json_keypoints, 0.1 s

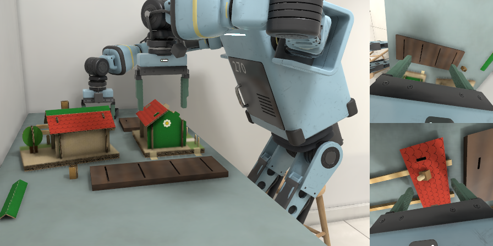R 577 -314 16, 1 0 -100, -100 0 -1, 95. L 456 273 186, -1 0 -100, 100 1 -1, 96. Base. Camera 654 1144 361, -27 -93 -24, -96 28 1
{"right": {"points": [575.8, -314.2, 135.5, 634.2, -314.5, 16.0, 519.5, -314.4, 15.1]}, "left": {"points": [457.2, 272.9, 306.2, 514.2, 273.2, 185.7, 397.9, 272.0, 186.7]}, "base": [0.0, 0.0, 0.000]}

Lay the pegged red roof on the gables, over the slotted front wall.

{"right": {"points": [575.6, -314.3, 130.9, 634.1, -314.6, 11.4, 519.4, -314.5, 10.3]}, "left": {"points": [457.2, 272.7, 306.3, 514.3, 273.1, 185.8, 398.0, 271.9, 186.8]}, "base": [-0.1, 0.0, 0.000]}
